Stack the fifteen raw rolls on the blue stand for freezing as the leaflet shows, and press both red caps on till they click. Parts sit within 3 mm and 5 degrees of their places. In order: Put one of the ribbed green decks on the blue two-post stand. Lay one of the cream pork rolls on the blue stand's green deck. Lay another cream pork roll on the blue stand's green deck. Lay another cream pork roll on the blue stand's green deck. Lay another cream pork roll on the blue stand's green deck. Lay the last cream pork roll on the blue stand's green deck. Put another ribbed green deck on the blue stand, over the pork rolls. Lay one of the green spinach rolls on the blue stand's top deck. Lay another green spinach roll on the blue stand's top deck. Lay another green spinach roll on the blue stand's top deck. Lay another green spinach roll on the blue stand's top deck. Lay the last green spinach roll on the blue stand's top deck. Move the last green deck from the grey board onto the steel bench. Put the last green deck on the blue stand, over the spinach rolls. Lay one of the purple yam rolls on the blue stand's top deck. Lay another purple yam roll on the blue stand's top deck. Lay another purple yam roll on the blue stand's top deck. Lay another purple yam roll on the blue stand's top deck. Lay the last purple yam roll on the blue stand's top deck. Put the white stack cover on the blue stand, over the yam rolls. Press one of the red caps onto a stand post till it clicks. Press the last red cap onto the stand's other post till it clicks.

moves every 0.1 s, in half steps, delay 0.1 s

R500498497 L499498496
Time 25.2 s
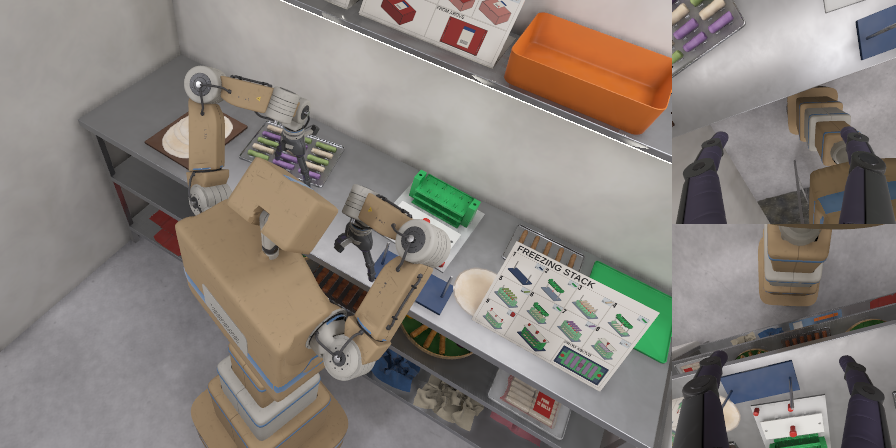C551 R539795455500600500435500576126t500426646i500574647e564709407 L491773517500600500565500424126t500575646i500426647e435702517

B500500498
R499498496 B500500492
L500496497 B499500484
B499501475
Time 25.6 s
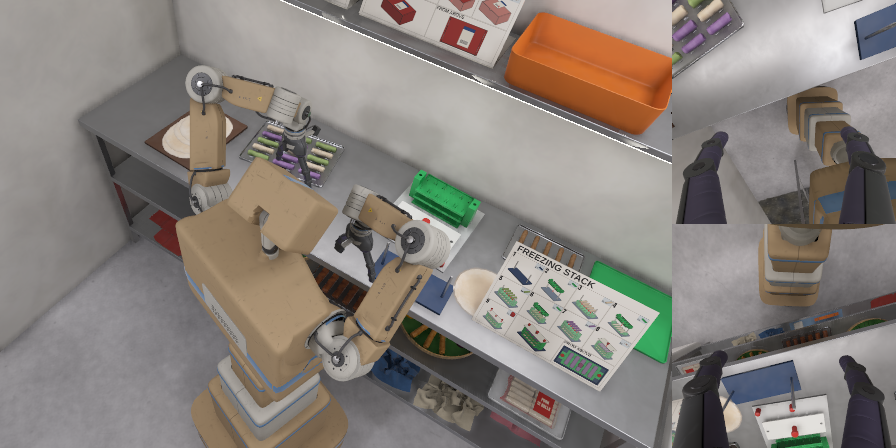C551 R539795454500600500436500577126t500426646i500574647e563709406 L492773517500600499564499423126t500575646i500426647e436702518

B498501468
B498500460
B498500453
B497501444
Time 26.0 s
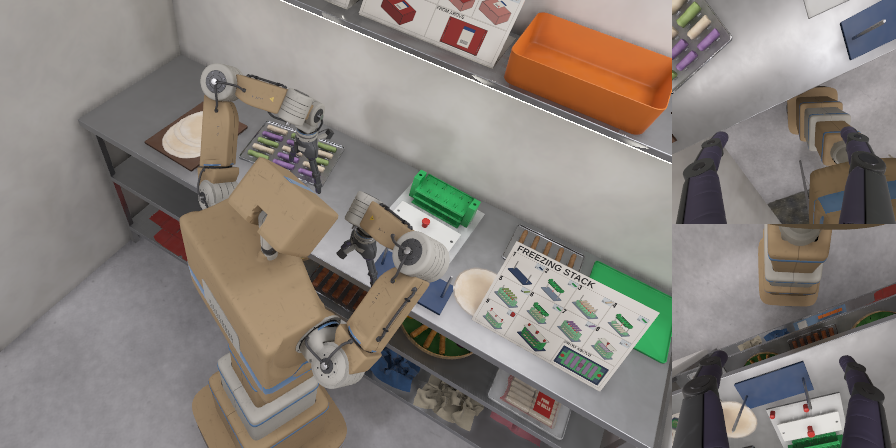C551 R542795447500600500444500583126t500426646i500574647e562709398 L502773515500600499556499417126t500575646i500426647e445702521

B497502439
B497502433
B497501429
B496501425
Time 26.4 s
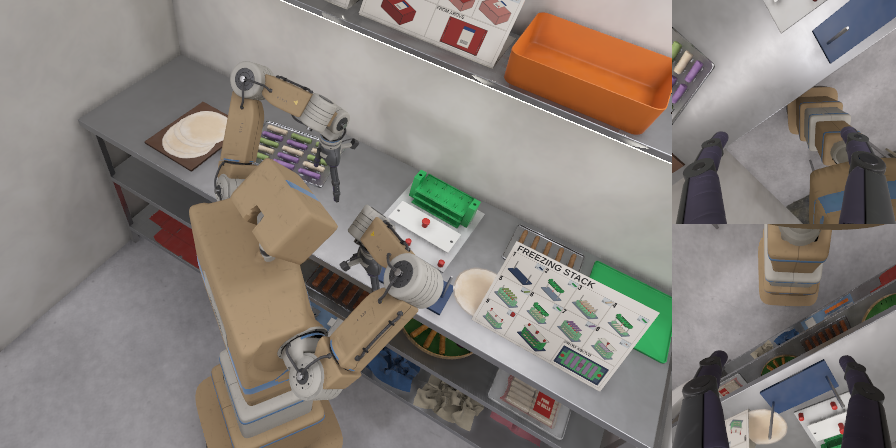C551 R546795435500600500461500592126t500426646i500574647e556709384 L519773509500600499540499408126t500575646i500426647e463702525

B496501419
B496502418
B496502415
B496502414
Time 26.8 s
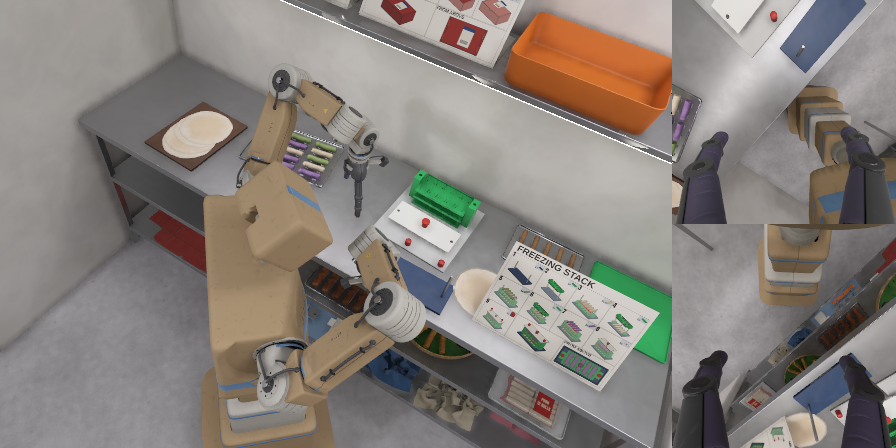C551 R547795418500600500484500599126t500426646i500574647e545709366 L538772496500600500517500401126t500575646i500426647e487702525

B496501416
B496501417
B496502417
B496502418
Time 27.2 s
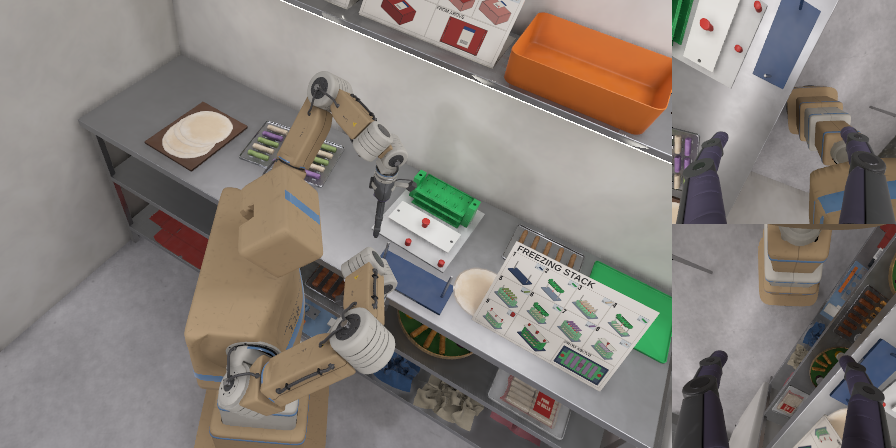C551 R544795401500600500508500600126t500426646i500574647e529709351 L555773479500600500492500400126t500575646i500426647e512702520

B496501423
B496501428
B497501432
B497501435
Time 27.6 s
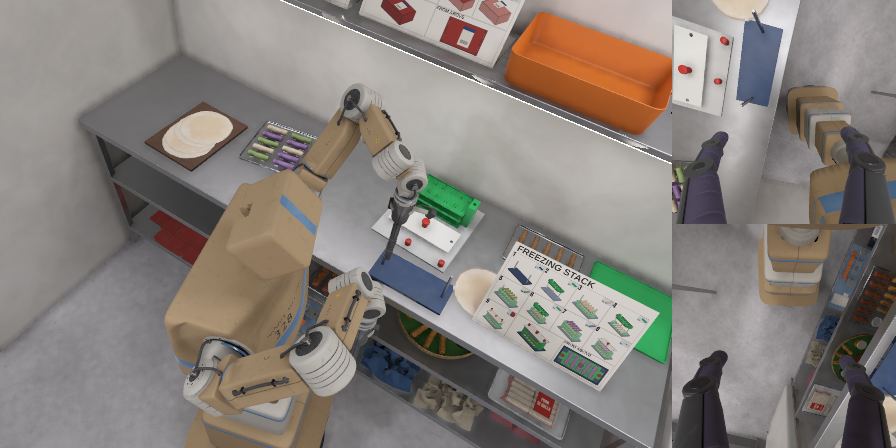C551 R537795387500600500530500595126t500426646i500574647e512709341 L565773460499600500470500405126t500575646i500426647e534702509

B497501443
B497501449
B498501457
B498501465
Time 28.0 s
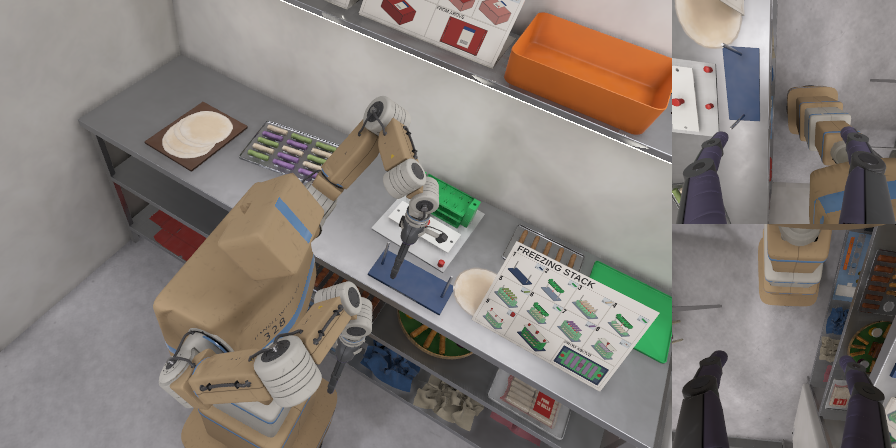C551 R531795377500600500546500589126t500426646i500574647e497709337 L570773445499600500455500411126t500575646i500426647e548702498

B499501471
B499500479
B499500489
B500503496
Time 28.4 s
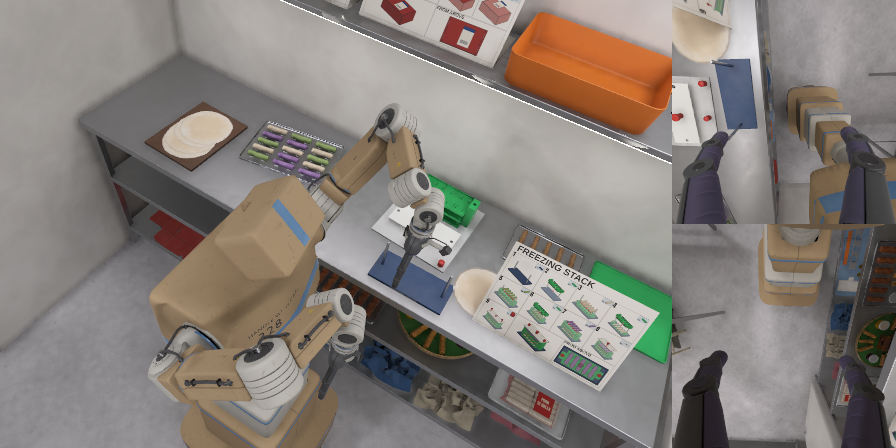C551 R527795373500600500552500585126t500426646i500574647e489709335 L572773438499600500448499415126t500575646i500426647e554702492

B500513500
B500527501
B500538500
B500542500
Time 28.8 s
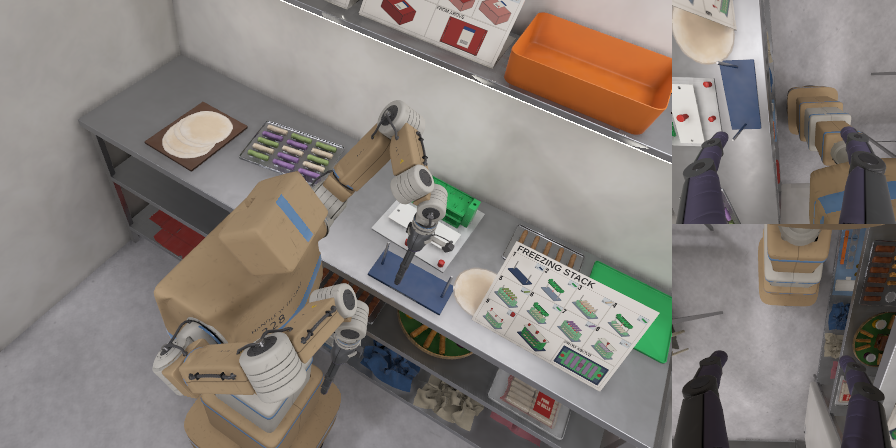C551 R531795379500600500553500585126t500426646i500574647e492709340 L575772443500600500448500415126t500575646i500426647e558702496

B500536500
B500522500
hold
hold
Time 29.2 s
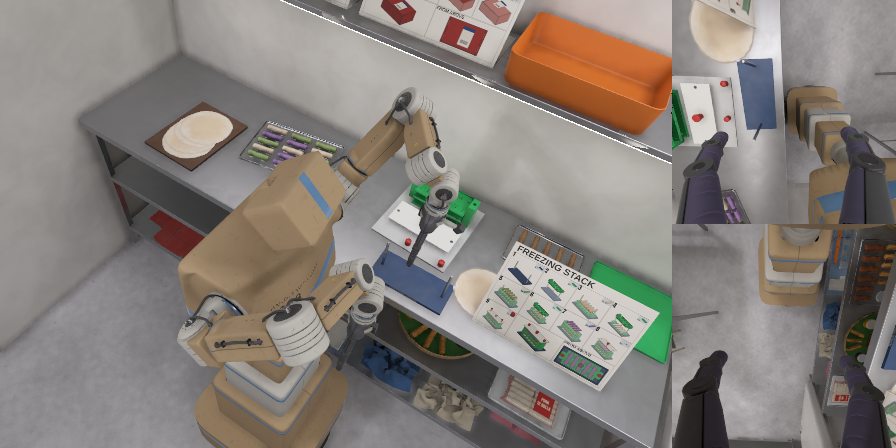C551 R538795391499600499553501585126t500426646i500574647e499709352 L583773456499600499448499415126t500575646i500426647e565702507

hold
L501500506
hold
hold
